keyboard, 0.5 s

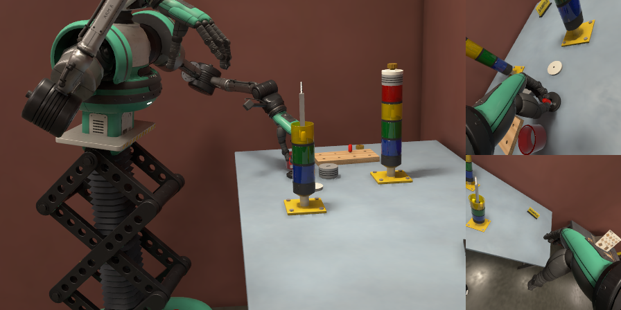R -80 154 1267, 0 100 0, 97 0 -22, 96, tips 15 -12 123, 21 106 124, 4 106 125, -13 107 122, -28 104 102. L 147 519 1801, 0 100 0, -74 0 68, 5, tips 15 -37 124, 24 -57 126, 7 -57 125, -10 -43 56, -22 -41 51. Base. Camera 580, -1 27 96, 100 6 0

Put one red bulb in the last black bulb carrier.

L> a4 f11 s1 k2 l2 x5
